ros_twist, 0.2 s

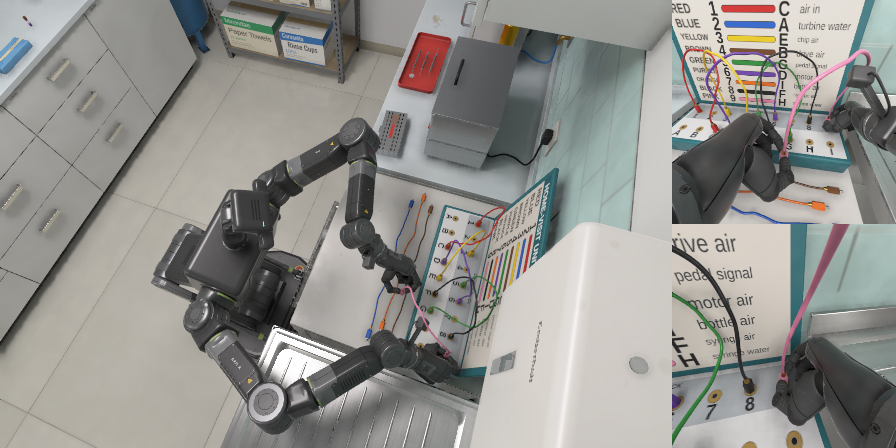R 742 -76 67, 30 51 -81, 89 -46 4, 2, tips 19 34 106, 19 57 107, 7 45 62, -10 43 56, -22 42 51. L 581 27 139, 28 -53 -80, -90 -43 -3, 2, tips 17 -34 106, 18 -57 108, 6 -45 62, -10 -44 56, -22 -42 51. Base. Camera 584 -291 1222, -21 38 -90, 93 35 -7

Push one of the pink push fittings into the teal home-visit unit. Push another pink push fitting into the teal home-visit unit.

right_twist: {linear: {x: 0.004, y: -0.004, z: 0.024}, angular: {x: 0.00, y: 0.00, z: 0.00}}
right_gripper: {position: 0.000}
right_thumb: {thumb_x: -0.005, thumb_y: -0.110, thumb_z: 0.065}
right_index: {index_x: -0.021, index_y: 0.095, index_z: 0.065}
right_middle: {middle_x: 0.000, middle_y: 0.000, middle_z: 0.000}
right_ring: {ring_x: 0.000, ring_y: 0.000, ring_z: 0.000}
right_little: {little_x: 0.000, little_y: 0.000, little_z: 0.000}
left_twist: {linear: {x: 0.003, y: 0.000, z: -0.002}, angular: {x: 0.00, y: 0.00, z: 0.00}}
left_gripper: {position: 0.000}
left_thumb: {thumb_x: 0.000, thumb_y: 0.000, thumb_z: 0.000}
left_index: {index_x: 0.000, index_y: 0.000, index_z: 0.000}
left_middle: {middle_x: 0.000, middle_y: 0.000, middle_z: 0.000}
left_ring: {ring_x: 0.000, ring_y: 0.000, ring_z: 0.000}
left_little: {little_x: 0.000, little_y: 0.000, little_z: 0.000}
cmd_vel: {linear: {x: 0.000, y: 0.000}, angular: {z: 0.00}}
